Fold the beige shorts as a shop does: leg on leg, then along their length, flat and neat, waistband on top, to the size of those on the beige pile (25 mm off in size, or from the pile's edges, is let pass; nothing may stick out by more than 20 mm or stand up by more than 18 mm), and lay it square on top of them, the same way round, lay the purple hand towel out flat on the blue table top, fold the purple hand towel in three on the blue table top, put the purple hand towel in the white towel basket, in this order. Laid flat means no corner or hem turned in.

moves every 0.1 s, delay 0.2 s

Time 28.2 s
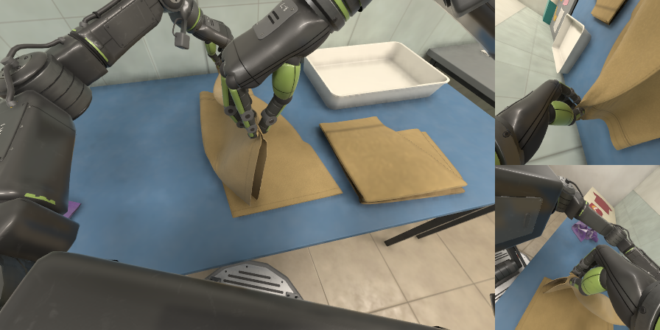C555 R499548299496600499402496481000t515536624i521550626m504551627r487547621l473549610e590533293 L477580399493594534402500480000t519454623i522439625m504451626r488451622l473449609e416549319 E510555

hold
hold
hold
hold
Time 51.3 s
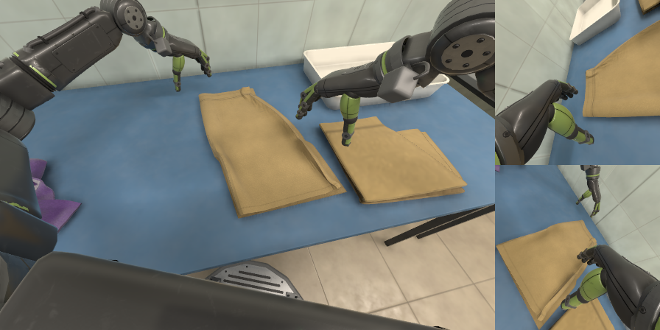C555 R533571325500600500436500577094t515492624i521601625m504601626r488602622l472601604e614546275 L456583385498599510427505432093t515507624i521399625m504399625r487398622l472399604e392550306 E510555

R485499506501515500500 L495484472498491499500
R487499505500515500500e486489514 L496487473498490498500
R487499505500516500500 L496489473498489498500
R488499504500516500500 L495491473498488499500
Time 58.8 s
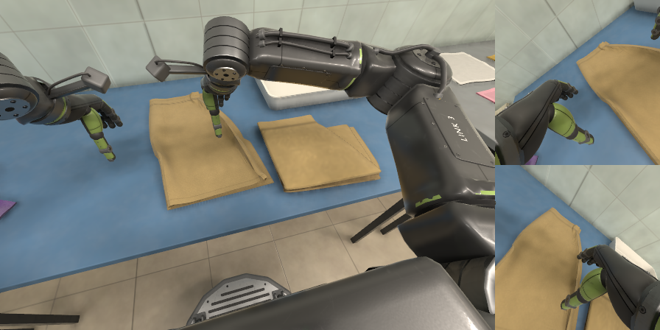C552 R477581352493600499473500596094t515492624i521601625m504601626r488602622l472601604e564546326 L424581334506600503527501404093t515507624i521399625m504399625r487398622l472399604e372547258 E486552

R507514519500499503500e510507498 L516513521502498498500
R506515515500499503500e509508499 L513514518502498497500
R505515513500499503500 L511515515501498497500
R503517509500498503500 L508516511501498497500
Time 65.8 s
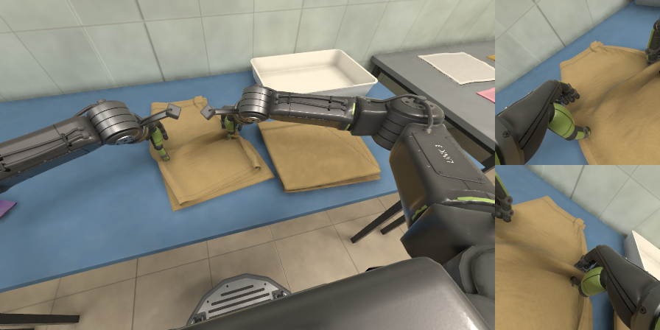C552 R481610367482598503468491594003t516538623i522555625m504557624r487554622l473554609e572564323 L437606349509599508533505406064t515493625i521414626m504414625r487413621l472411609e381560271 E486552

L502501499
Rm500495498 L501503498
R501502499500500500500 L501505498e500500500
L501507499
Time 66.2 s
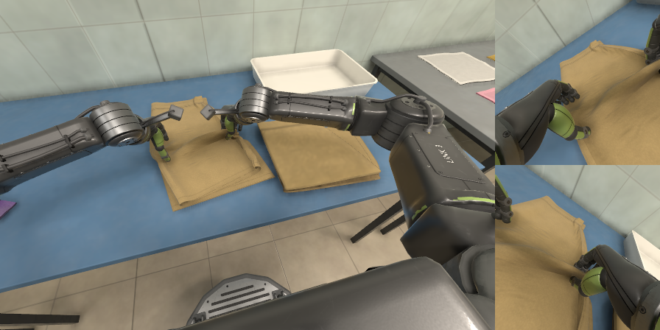C552 R481610367482598503468491594003t517538623i522555625m505557624r487554622l473554609e572564323 L437607349508599508534505406064t515493625i521414626m504414625r487413621l472411609e381560272 E486552

L501508499
L500507499
L500504499
hold
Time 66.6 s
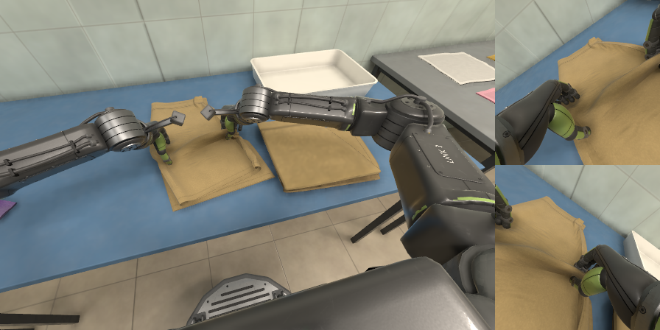C552 R481610367482598504467491594003t517538623i522555625m504557624r487554622l473554609e572564323 L438610348508599508534505406064t515493625i521414626m504414625r487413621l472411609e381561272 E486552

hold
Rt500514495i498491497m500499499r500501500l499502501
Rt499494502i499511502m499515503r499517503l497515502
R501502498498500500500t498467504i499535503m499533503r499538502l497533500
Rt499459502i500541500m500536501r500541499l500538496
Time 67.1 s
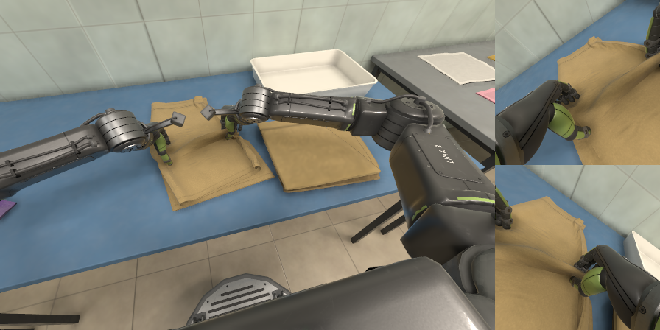C552 R481610367482598503468491594006t516538623i521557626m504560625r487558623l471558611e572564323 L437610349508599508534505406064t515493625i521414626m504414625r487413621l472411609e381561272 E486552

R501502499499501499500t499455498i500537496m500531499r502531496
Rt499464494i500517497m501523496r502513497l502513496
R500504498498500499500t499473493i500505499m500508499l502507497
Rt498482494m500501500 Lt500499500
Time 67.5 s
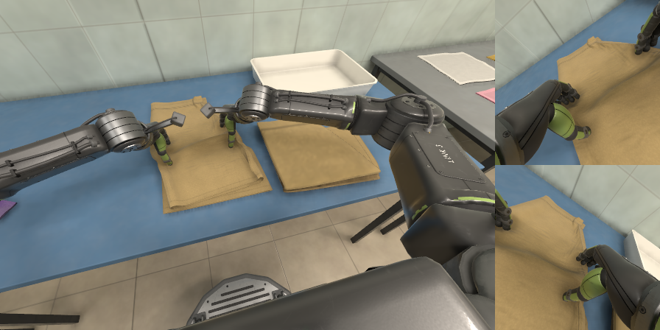C552 R481610367483598502468493595091t516495625i521602625m504600625r487600622l471596607e572563323 L438610349508599508534505406064t515493624i521414626m504414625r487413621l472411609e381561272 E486552

Rt499497499r500497500l501500500
Rt499517505i500496501m500496501r500495500l500498501 Lm500499500
R501500499500500500500t500526506i500492502m500494501
Rt500529505i500490502m500494500
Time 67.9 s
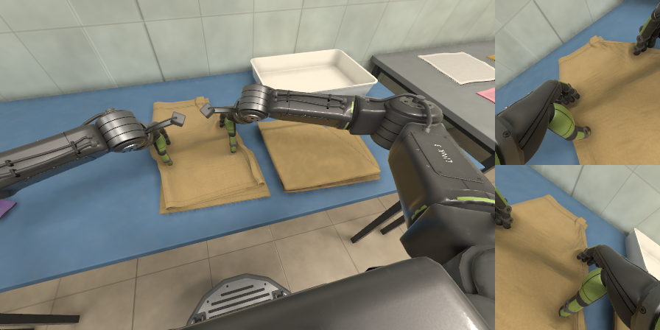C552 R481610367483599500468494595096t516485622i521600626m504602625r488598622l472598606e571563323 L438610348508599508534505406064t515493624i521414626m504414625r487413621l472411609e381561272 E486552

Rt500524503i500492501m500495500
R501503500500500499500t499514501i500497500r500499500l500499501
Rt499504500i500501499m500499500r500498500l500498501
R500503500500500500500t499499499i500504499l500498501
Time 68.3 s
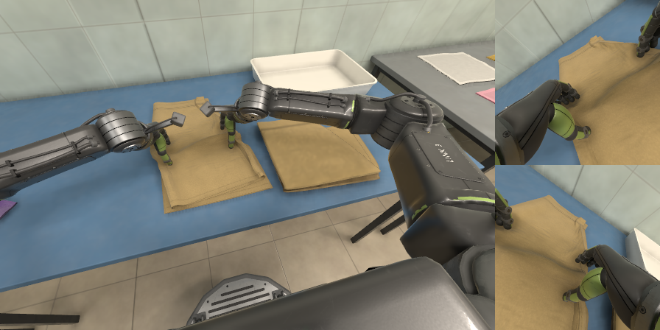C552 R481610367484599499468495595070t516507627i521590627m504596626r488596622l472597606e571563324 L437610349508599508534505406064t515493624i521414626m504413625r487413621l472411609e381561272 E486552

Rt499497499i500504499m500501500r500498500
R501503499t499496499r500498500l500498501
Rt499496499r500498500
Rt499496499m500499500r500498500l500498501
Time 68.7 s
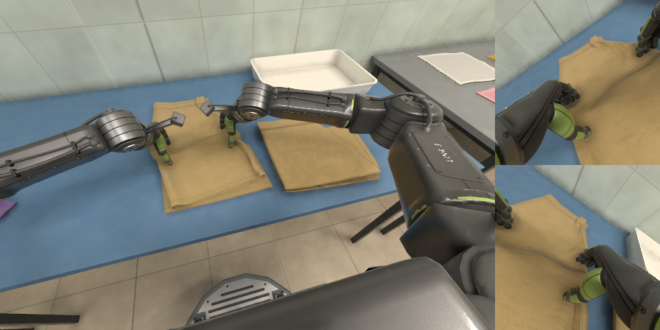C552 R481610367483599498468496595075t516505626i521594626m504596625r488593622l472594607e571563323 L437610349508599508534505406065t515493624i521414626m504413625r487413621l472411609e381561272 E486552

Rt499496499
Rr500498500 Lt499499500
R501502498l500499500
hold
R501502498499500499500
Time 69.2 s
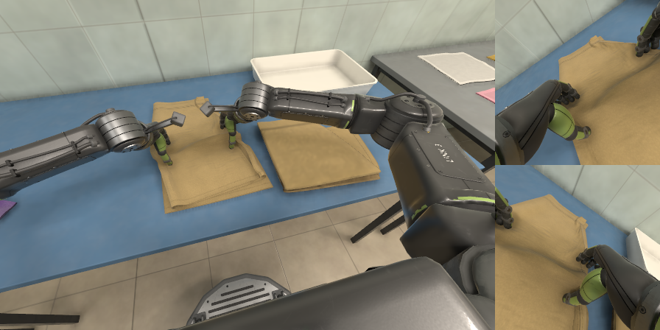C552 R481610366483599499468496595078t516502625i521594626m504596625r488591622l472592608e571563323 L438610348508599508534505406065t515493624i521414626m504413625r487413621l472411609e381561272 E486552

Ri500500499
hold
hold
R501501498m500498500r500499500l500499501
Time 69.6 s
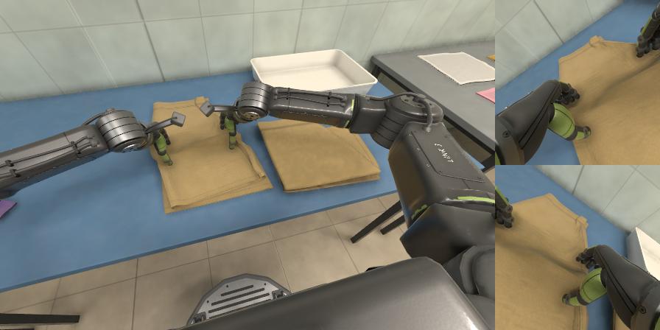C552 R481610366484599498468497595078t516502625i521594626m504597625r488590622l472592608e571563323 L438610348508599508534505406064t515493624i521414626m504413625r487413621l472411609e381561272 E486552

Rt499499500
hold
Lt500498500
hold
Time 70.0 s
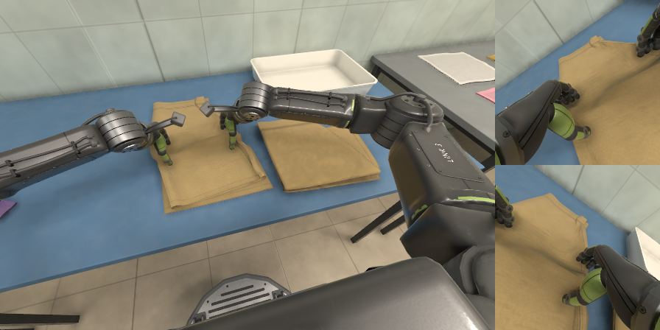C552 R481610366484599498468497595078t516502625i521594625m504596625r488589622l472591609e571563323 L438610348508599508534505406064t515493624i521414626m504413625r487413621l472411609e381561272 E486552

hold
R501501497499500500500t499498500m500499500r500501500l500501499
R501501496t499493500i500505501m500503501r499507501l500507497
R501501496t499488499i500510500m500508501r500513500l500511495
R502502495t500488498i500506500m500509500r500515500l500511495
R502502496t500491497i500506498m500508499l500508496
R501502497t500493498i500503499m500506499 Lt500499500
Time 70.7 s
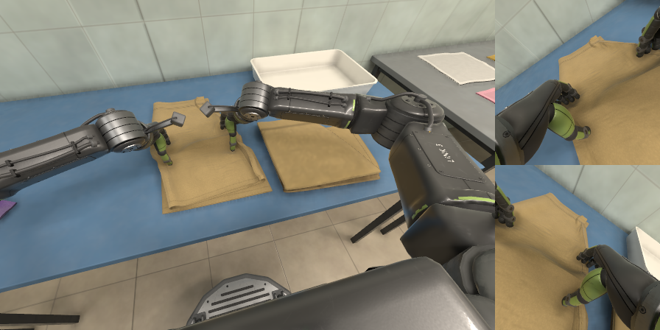C552 R481610365484599497468497595093t515493625i521602625m504602626r488599622l472599605e572563323 L438610348508599508534505406064t515493624i521414626m504413625r487413621l472411609e381561272 E486552

R501501497
R502501497m499503500
R502501497
R501500497t499500500m499500501
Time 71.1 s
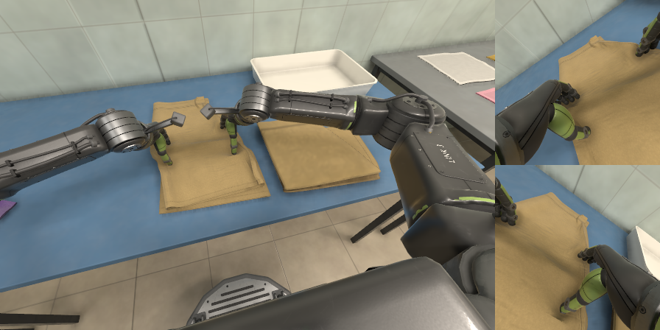C552 R482610364484599498468497595096t515486622i521606624m504608625r488606622l472605602e573563323 L438610348508599508534505406064t515493624i521414626m504413625r487413621l472411609e381561272 E486552

R501499498501500500500 Lm500501500
R502497498503500501500t499501500m500497501
R502496497505501502500t500501500m500497500
R501495497505500502500
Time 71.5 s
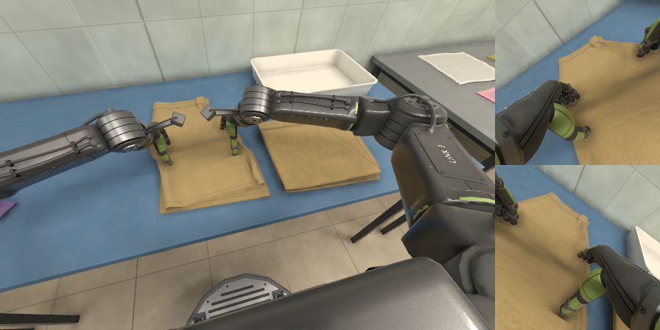C552 R482610363484599499467496594096t515486622i521606624m504609625r488606622l472605602e574563322 L438610348508599508534505406064t515493624i521414626m504413625r487413621l472411609e381561272 E486552

R501497497503500501500t500501500
R501499497
R501499497
R501499496t500501500
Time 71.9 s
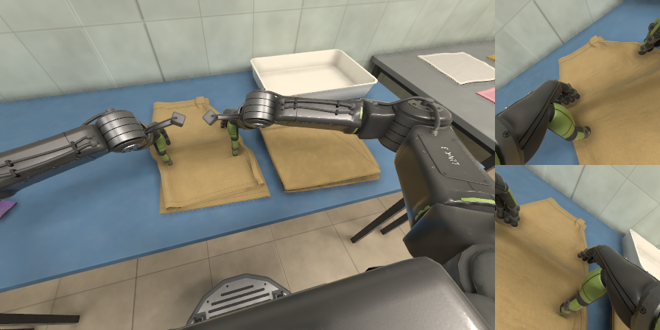C552 R482609362482598505468490594096t515488622i521606624m504607625r488606622l472605602e575564322 L438610348508599508534505406064t515493624i521414626m504414625r487413621l472411609e381561272 E486552

R501499495
R501499495t500501500 Lm500500501
R501499495t500501500
R502499494t500501500 Lt500498501
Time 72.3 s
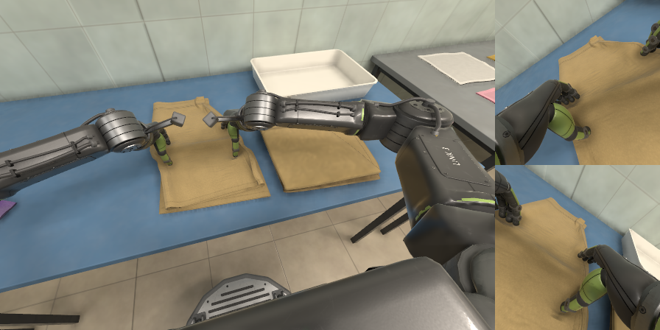C552 R483609360482598504468490594096t515489623i521606624m504607625r488606622l472605602e576564322 L438610348508599508534505406064t515493624i521414626m504414625r487413621l472411609e381561272 E486552

R502499493t500502500
R501499494 Lm500499500
R501499496 Lm500499499
Lt501500500m500501499r500503500l500503500
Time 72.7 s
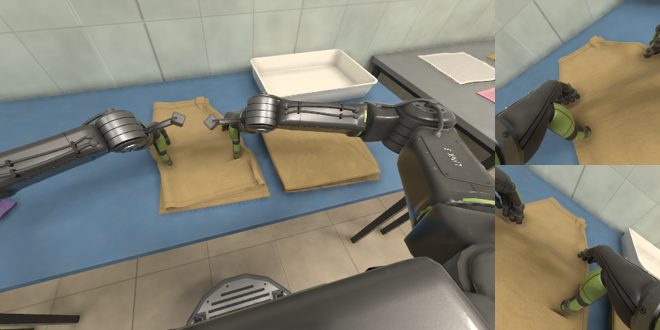C552 R483609358482598505468490594096t515492623i521606624m504607625r488606622l472605602e577565321 L438610348508599508534505406064t515493625i521414626m504414626r487413621l472411609e381561272 E486552

Rt500500501 Lt500494500i500503500m500503499r500506500l500506500
Lt501487499i500507500m500505500
Lt501482498i500510499m500506499l500503500
Rt500499499 Lt501486499m500506500r500504500l500504500
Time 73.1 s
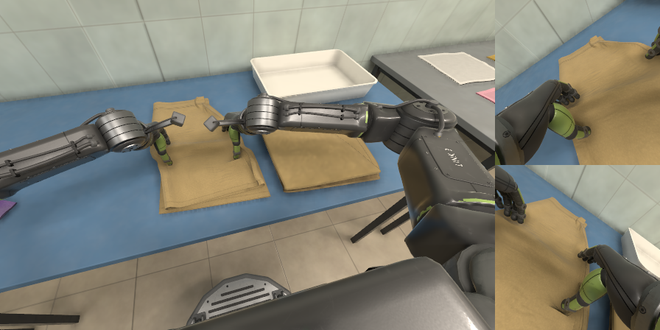C552 R484609357482598505468490594096t515493624i521606624m504607625r488606622l472605602e577565321 L438610348508599508534505406061t515492625i521415626m504415625r487417621l472415609e381561272 E486552

R499500499 Lt500492499i500506500m500507500r500508500l500507500
Lt500497500i500504500m500506500r500509500l500509500
Rt501499500 Lt500499500m500505500r500508500l500507500
R500499500t501500500 Li500502500m500504500r500505500l500505500
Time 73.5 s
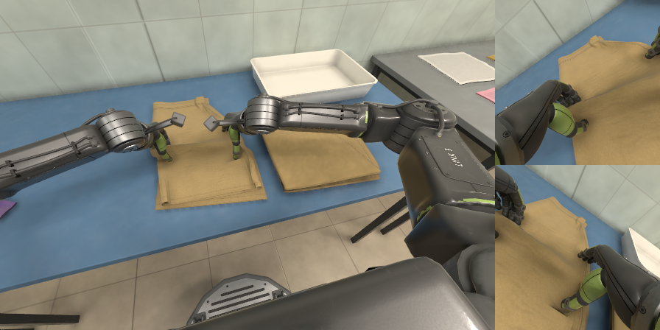C552 R483609357482598504468490594096t516493623i521606624m504607625r488606622l472605602e577565321 L438610348508599508534505406040t516479624i521424625m504422625r487424622l472422609e381561272 E486552

Lt499500500r500504500l500504500
Lt499501500i500501500r500503500
R500499499 Li500501500m500502500r500503500l500502500
hold
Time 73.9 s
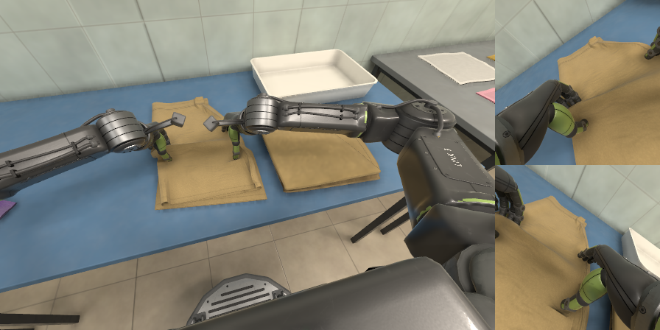C552 R483609358482598504468490594096t516492623i521606624m504607625r488606622l472605602e577565321 L437610348508599508534505406037t515479624i521427625m504427625r487431622l472430609e381561271 E486552

hold
Rt500500501 Ll500501500
Lr500501500
hold
Rt499500499
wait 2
